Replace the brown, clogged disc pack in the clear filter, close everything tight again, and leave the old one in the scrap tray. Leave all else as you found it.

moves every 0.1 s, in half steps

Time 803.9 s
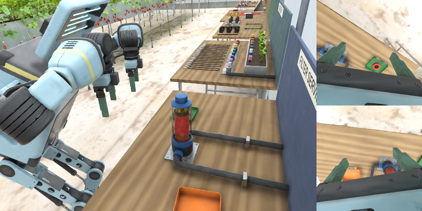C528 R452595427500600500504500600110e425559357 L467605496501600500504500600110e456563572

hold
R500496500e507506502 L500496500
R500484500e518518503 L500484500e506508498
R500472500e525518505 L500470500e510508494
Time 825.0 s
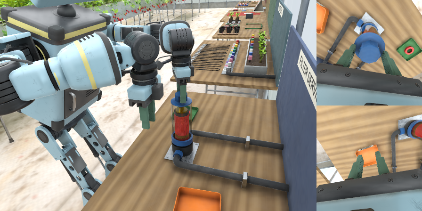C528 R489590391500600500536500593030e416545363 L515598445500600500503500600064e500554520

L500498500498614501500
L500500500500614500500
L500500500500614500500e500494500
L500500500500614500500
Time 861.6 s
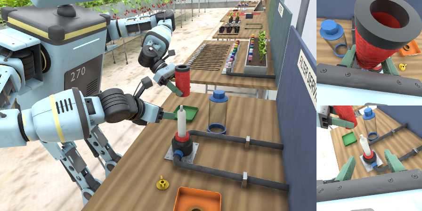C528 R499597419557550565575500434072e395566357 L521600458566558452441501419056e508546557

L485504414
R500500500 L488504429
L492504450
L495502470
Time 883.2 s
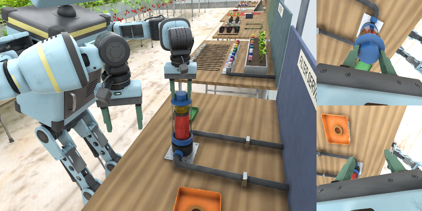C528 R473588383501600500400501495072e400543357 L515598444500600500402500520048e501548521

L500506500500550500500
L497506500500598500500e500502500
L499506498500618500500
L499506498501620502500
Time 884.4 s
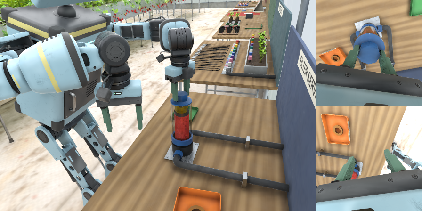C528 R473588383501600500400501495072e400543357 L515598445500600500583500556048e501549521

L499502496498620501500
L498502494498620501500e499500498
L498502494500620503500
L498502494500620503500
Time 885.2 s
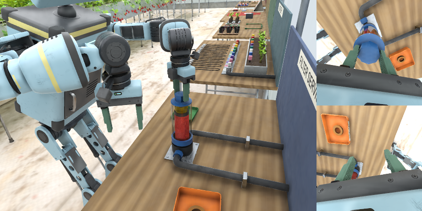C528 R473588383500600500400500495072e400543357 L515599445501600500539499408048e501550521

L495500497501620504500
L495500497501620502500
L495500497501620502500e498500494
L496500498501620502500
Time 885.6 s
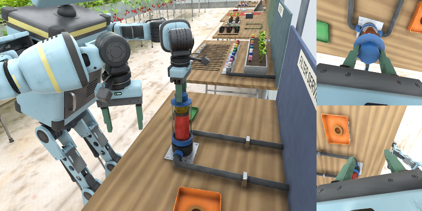C528 R473588383500600500400500495072e400543357 L515599445501600499453500412048e501550521

L496500498501620502500
L496500498501612502500e499498496
L496498498501572502500
hold
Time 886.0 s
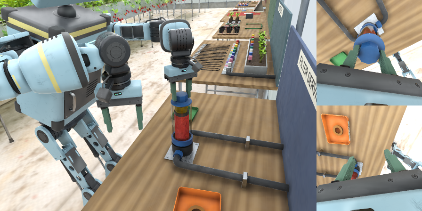C528 R473589383500600500400500495072e400543357 L515599444500600500406500466048e501550521

L497498500
hold
L497500500500502500512
hold
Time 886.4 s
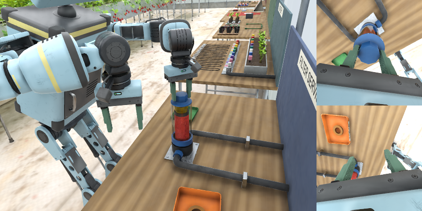C528 R473588383501600500400501495072e400543357 L515599444500600500405500468056e501550521

hold
hold
L500500500501492502500
L500500500500452500500
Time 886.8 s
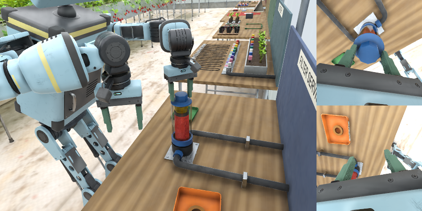C528 R473588383501600500400501495072e400543357 L515599444500600500406500467060e501550520

L500500500500410500500
L500500500500390500500e500496500
L500500500502386499500
L500498500502386499500
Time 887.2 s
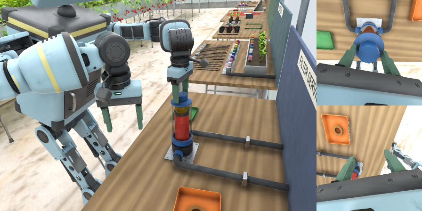C528 R473588383501600500400501495072e400543357 L515599444500600500454500411060e501550520

L500500500500386500500e500498500
L500500500500386500500
L500500500502386499500
L500502500502386499500e500498500
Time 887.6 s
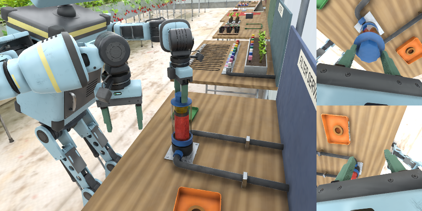C528 R473588383501600500400501495072e400543357 L515599444500600500537500407060e500550520

L500500500500386500500
L500500500500386500500
R500498500 L500500500500388500500e500498500
L500500500500388500500
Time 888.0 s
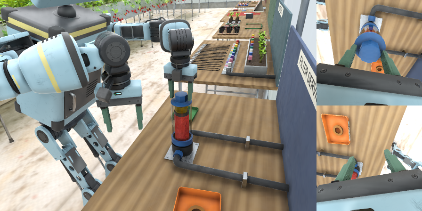C528 R473588383501600500400501495072e400543357 L515599444500600500594500466060e501549521

L500498500502386499500
L500502500502386499500e499498498
L500500500500386500500
L500500500500386500500
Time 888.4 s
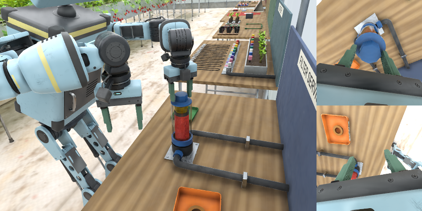C528 R473588383501600500400501495072e400543357 L515599444500600500587500549060e501549521

L500502500500386500500e500496500
L500500500500386500500
L500498500500386500500
L500500500502386499500
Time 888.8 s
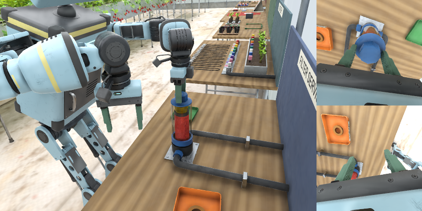C528 R473588383501600500400501495072e400543357 L515599444500600500521500598060e501549521

L500500500502386499500e499494498
L500500500500386500500
L500500500500386500500
L500502500500388500500e500496500
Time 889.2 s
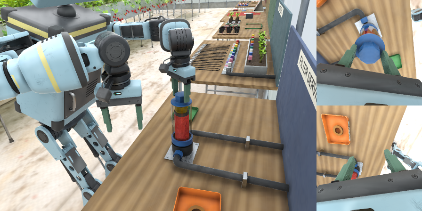C528 R473588383501600500400501495072e400543357 L515599444500600500440500580060e500549520

L500500500502388499500
L500498500502388499500
L500500500500420500500
L500500500499466498500
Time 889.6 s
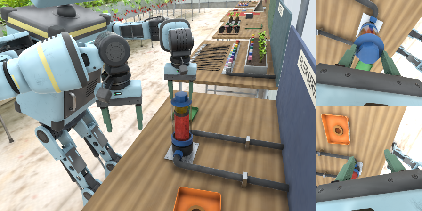C528 R473588383501600500400501495072e400543357 L515599444500600500402500517060e500548520

L500500500499492498500
hold
L500500500500500500476
hold
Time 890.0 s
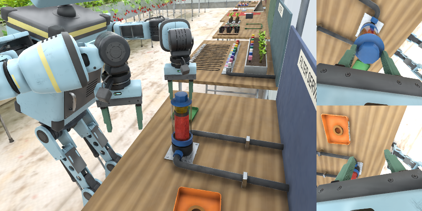C528 R473588383501600500400501495072e400543357 L515599444500600500401500513059e501548521

hold
hold
L498500501501502502500
L498500501501536502500
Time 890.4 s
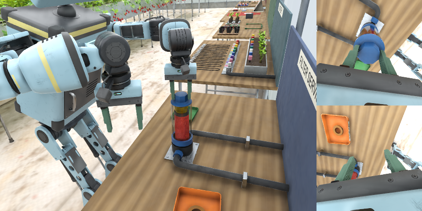C528 R473588383501600500400500495072e400543357 L515599444501600500401501514049e501548521

L498500501501580502500e500496500
L498500501501606502500
L498500501501612502500
L500500500501614502500e499502498
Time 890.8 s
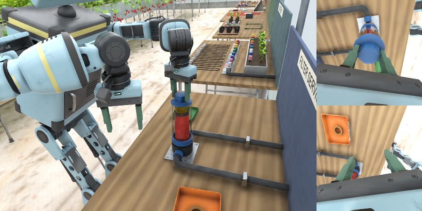C528 R473588383501600500400501495072e400543357 L515599444501600500433501575048e501549521

L500500500501614502500
L502500499501614502500
L502500499501614502500e497500497
L502500499501614502500
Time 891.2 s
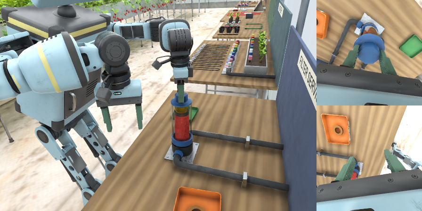C528 R473588383501600500400501495072e400543357 L515599445500600499513501599049e501549521

L502502496501614502500
L502502496500614500500e499498496
L502502496500614500500
L500502494500614500500
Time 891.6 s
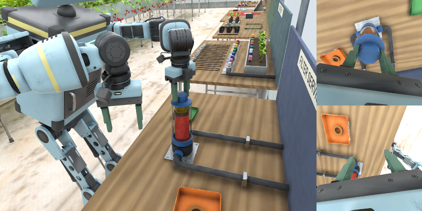C528 R473588383500600500400500495072e400543357 L515599445500600500583500556049e501549521

L500502494497614500500
L499502493497614500500e500498500
L498502494498614501500
L498502494498614501500
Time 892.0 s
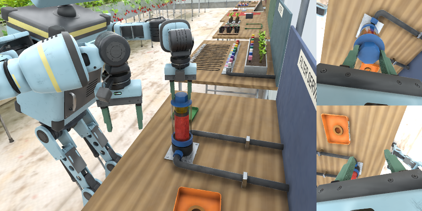C528 R473588383501600500400500495072e400543357 L515599445501600500597500474048e501549521

L496502493500614503500
L495502494500616503500e497500497
L495502494498616504500e499496498
L495502494500614503500
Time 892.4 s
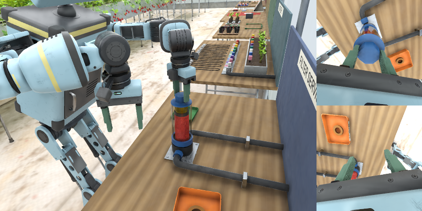C528 R473588383501600500400501495072e400543357 L516599445501600500544499410049e501549521

L493502495500614503500
L495502497500614503500
L493502498501614502500e499498496
L493502498501614502500
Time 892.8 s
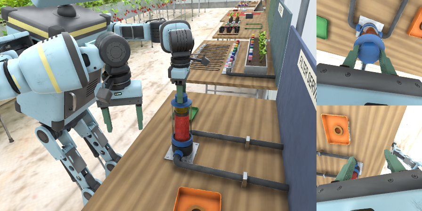C528 R473588383500600500400500495072e400543357 L516600445501600499461500408049e501550521

L493502498501616502500
L494502500501616502500
L494502500501592502500e499498496
L496502501501548502500
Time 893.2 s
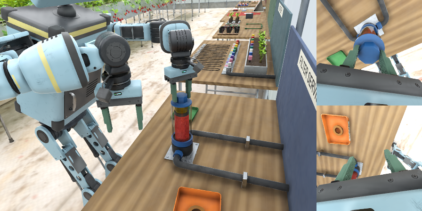C528 R473588383500600500400500495072e400543357 L515600444501600499407500463048e501550521

hold
hold
L496500501501500502511
hold
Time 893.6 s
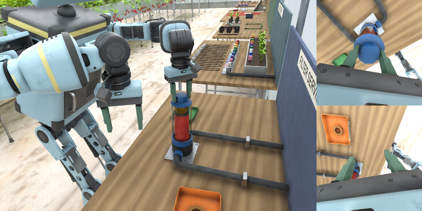C528 R473588383500600500400500495072e400543357 L515600444500600500405500469055e501550521

hold
hold
L502502499500494500500
L502500499500454500500
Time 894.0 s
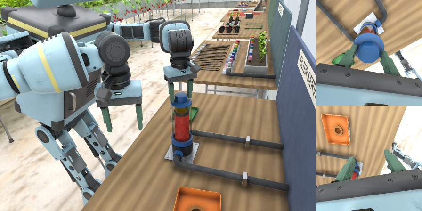C528 R473588383501600500400501495072e400543357 L515600444500600500405500468059e501550521

L500500500500408500500
L500500500502386499500e499496498
L500502500502382499500
L500500500500382500500
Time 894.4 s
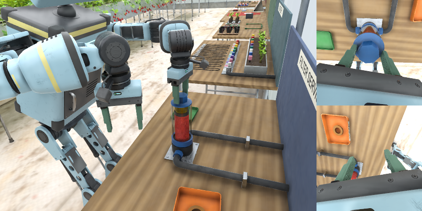C528 R473588383501600500400501495072e400543357 L515600444500600500455500411059e500550520

L500500500500382500500e501498502
L500500500500380500500
L500500500502380499500
L500498500502384499500e498496501
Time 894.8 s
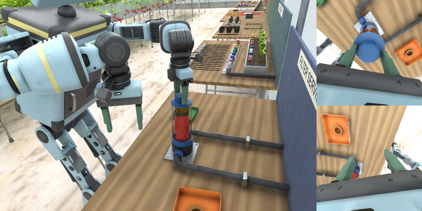C528 R473588383501600500400501495072e400543357 L515600444500600500541500409059e501550521

L500500500500386500500
L500500500500386500500
L500502500500386500500e500498500
L500500500500388500500
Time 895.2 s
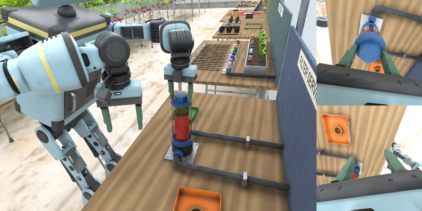C528 R473588383501600500400501495072e400543357 L515600444500600500596500471059e501550521

L500498500502388499500
L500500500502386499500e499498498
L500500500500386500500
L500500500500386500500
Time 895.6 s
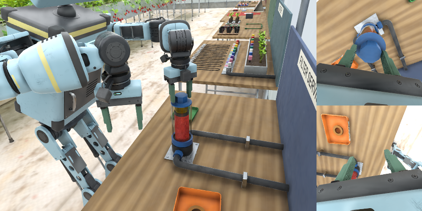C528 R473588383501600500400501495072e400543357 L515600444500600500585500553059e501550521

L500502500500384500500e500496500
L500500500500382500500
L501498502500382500500
L500500500500380500500e500498500
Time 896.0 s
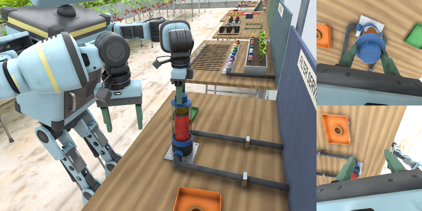C528 R473588383501600500400501495072e400543357 L515600444500600500514500599059e501550521

L500500500502380499500
L500500500502408499500
L498502501500456500500
L500500500
